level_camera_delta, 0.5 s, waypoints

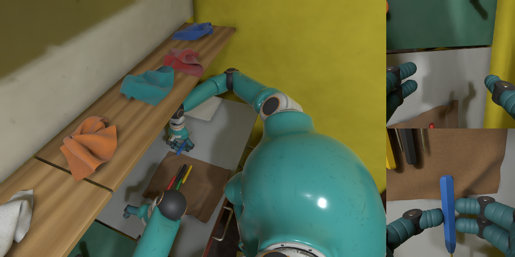R -113 799 659, -1 100 -1, -91 0 42, 10, tips 0 -15 129, 12 12 130, -12 12 130. L -220 708 288, -56 82 14, -73 -56 38, 79, tips 0 49 145, 12 -47 147, -12 -48 147. Base. Camera 1659, -5 71 70, 100 7 0

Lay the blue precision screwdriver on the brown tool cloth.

R482501374500500500490t500503498i500498499m500498499 L500500500500500500501t500500500i500500500m500500500
